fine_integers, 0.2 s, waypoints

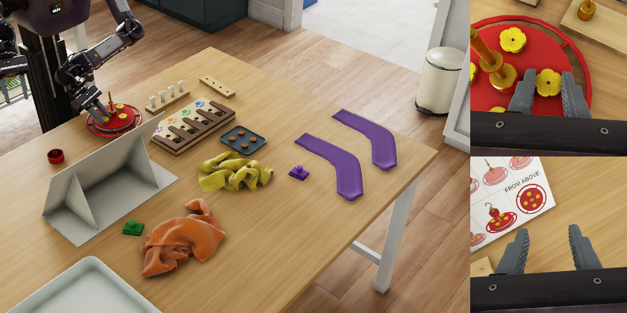R 486 -448 1125, 62 -33 -71, -47 -88 -1, 44. L 464 -135 861, 68 19 -71, 27 -96 0, 27. Base. Camera 1961 -1113 2112, -50 58 -64, 76 65 0
48565,-44797,112518,26642,-6749,11020,4381,46370,-13479,86148,-27876,-3874,-11463,2750,0,0,0

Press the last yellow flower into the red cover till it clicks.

48719,-44887,112464,26646,-6750,11008,4381,46398,-13446,86239,-27960,-3824,-11295,46,6,-22,-2
